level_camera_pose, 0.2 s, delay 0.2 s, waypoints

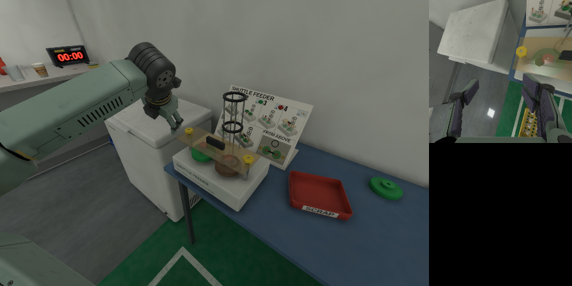R -168 280 507, -18 80 57, 84 43 -33, 83. Base. Camera 514, 0 59 80, 100 0 0
R458570377482580557584543467083 B500500500

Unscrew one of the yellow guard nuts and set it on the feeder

R463571385488591539517541410048
